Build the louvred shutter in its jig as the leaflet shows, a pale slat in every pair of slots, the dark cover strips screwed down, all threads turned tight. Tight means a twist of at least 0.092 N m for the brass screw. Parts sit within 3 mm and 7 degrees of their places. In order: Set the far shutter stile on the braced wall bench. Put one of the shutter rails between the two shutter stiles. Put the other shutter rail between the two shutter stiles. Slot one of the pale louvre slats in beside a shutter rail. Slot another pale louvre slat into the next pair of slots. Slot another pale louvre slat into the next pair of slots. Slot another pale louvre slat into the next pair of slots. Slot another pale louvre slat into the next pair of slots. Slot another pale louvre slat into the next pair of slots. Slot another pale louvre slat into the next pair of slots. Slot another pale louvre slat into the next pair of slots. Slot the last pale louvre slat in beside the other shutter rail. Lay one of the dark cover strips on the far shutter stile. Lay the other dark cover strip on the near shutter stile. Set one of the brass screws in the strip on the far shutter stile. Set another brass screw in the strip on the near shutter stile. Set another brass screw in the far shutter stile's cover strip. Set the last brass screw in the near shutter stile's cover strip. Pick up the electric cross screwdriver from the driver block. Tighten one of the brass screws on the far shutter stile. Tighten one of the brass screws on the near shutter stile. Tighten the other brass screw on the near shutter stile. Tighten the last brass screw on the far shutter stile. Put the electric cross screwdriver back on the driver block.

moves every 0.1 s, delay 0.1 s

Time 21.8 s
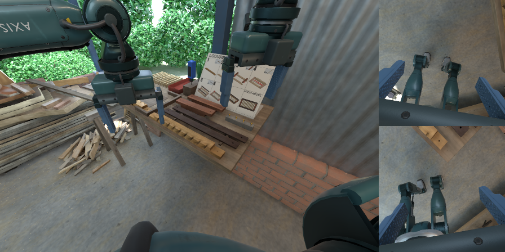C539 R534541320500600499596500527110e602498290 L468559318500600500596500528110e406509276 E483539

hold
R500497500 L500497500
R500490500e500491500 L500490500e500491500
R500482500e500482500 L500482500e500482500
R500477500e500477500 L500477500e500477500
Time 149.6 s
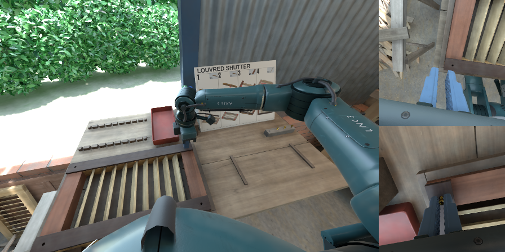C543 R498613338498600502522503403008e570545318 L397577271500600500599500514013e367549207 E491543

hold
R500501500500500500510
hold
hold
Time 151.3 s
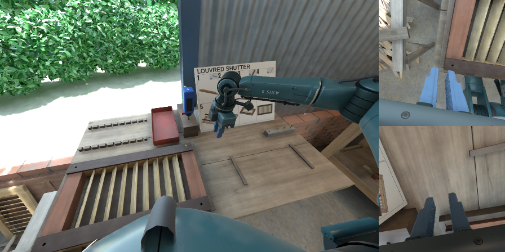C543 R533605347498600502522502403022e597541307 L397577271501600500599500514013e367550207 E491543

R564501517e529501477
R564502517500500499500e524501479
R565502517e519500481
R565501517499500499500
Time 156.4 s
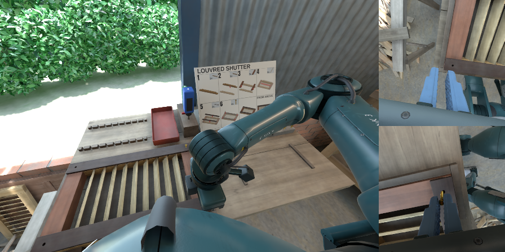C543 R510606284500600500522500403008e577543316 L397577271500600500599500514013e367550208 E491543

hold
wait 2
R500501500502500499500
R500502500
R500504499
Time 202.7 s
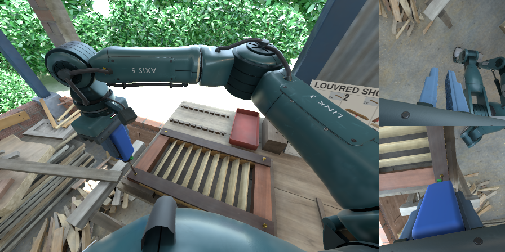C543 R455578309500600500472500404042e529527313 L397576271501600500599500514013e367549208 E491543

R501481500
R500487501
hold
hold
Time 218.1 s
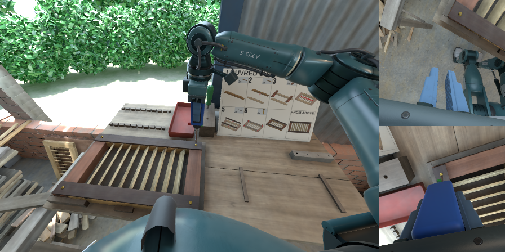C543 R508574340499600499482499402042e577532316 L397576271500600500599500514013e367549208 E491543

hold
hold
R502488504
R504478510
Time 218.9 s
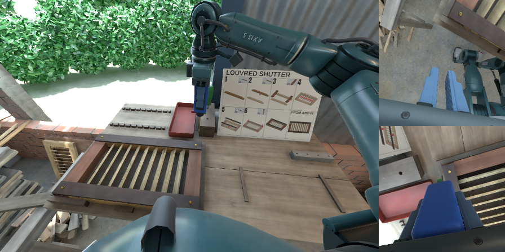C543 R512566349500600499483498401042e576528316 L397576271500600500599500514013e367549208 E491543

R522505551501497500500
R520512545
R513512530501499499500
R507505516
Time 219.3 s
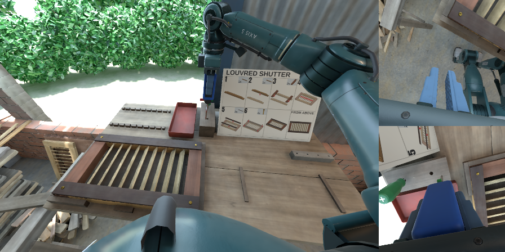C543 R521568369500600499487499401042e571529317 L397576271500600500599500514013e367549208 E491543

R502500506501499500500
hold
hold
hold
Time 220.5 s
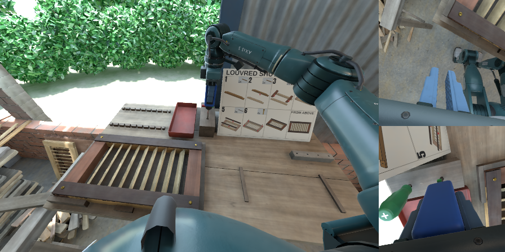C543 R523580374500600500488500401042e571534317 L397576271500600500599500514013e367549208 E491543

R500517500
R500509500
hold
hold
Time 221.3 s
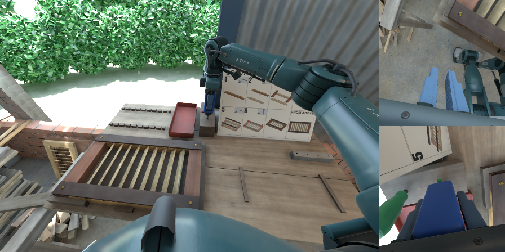C543 R523587374500600501488500401052e572538317 L397576271500600500599500514013e367549208 E491543

hold
R500498500
R500494500
R500483500
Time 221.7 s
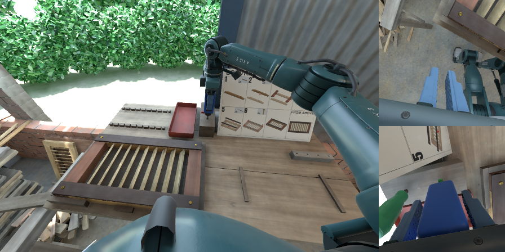C543 R523587374500600501488501401060e572538317 L397576271500600500599500514013e367549208 E491543

R500468500
R500456500
R500452500
R499459498
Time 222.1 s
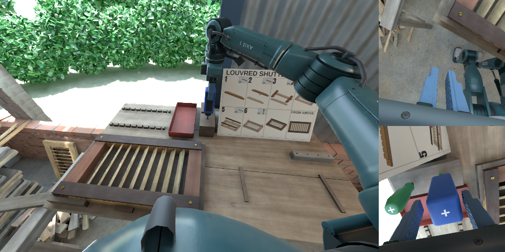C543 R523573374500600501488501401060e571532317 L397576271500600500599500514013e367549208 E491543

R498472495
R494485484
R488494467
R482498450e522494494
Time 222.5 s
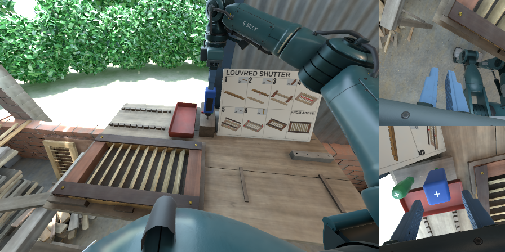C543 R521562369500600501488501401060e570526316 L397576271500600500599500514013e367549208 E491543

R478500439e520490493
R478500435e515491494
R478501437e509495496
R483501451
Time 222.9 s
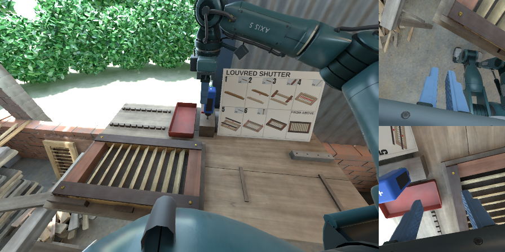C543 R512562345500600501488501401060e578524314 L397576271501600500599499514013e367549208 E491543

R489501468
R494500485
R498500494
hold
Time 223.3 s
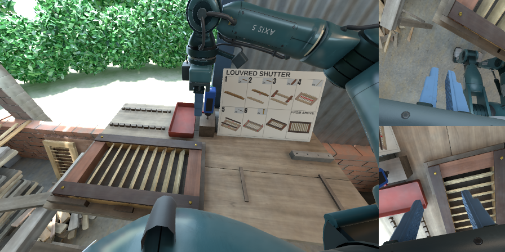C543 R508562333500600501488501401060e579522314 L397576271501600500599500514013e367549208 E491543

R500500500499500500500
hold
hold
hold
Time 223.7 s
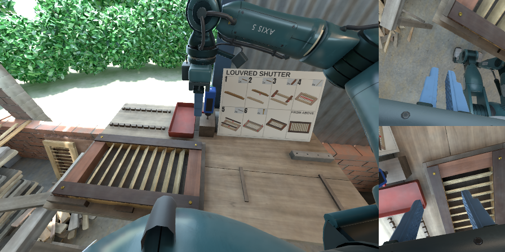C543 R508562333500600500488500401060e579523314 L397576271500600500599500514013e367549208 E491543

hold
hold
hold
hold
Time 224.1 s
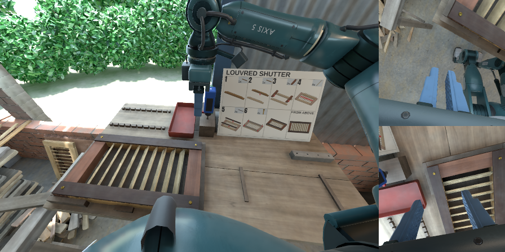C543 R508562333500600500488500401060e578523314 L397576271500600500599500514013e367549208 E491543

hold
hold
hold
hold
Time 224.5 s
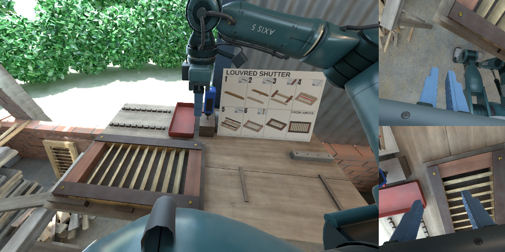C543 R508562333500600500488500401060e578523314 L397576271500600500599500514013e367549208 E491543

done
